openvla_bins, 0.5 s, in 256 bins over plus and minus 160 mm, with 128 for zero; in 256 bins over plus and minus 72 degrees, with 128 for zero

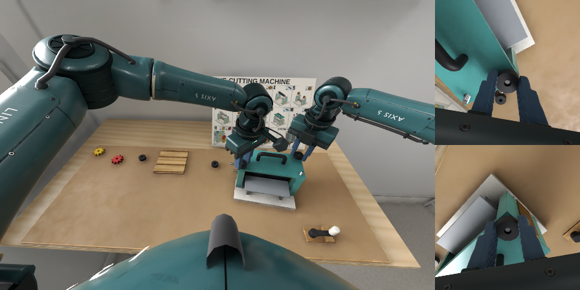R 263 29 521, -2 72 70, 75 47 -47, 27. L 77 52 495, -1 70 72, -80 42 -43, 26. Base. Camera 538, 0 -71 -71

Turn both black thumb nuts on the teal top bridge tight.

128 129 127 127 204 203 0 128 129 128 128 203 203 0 128 128 128
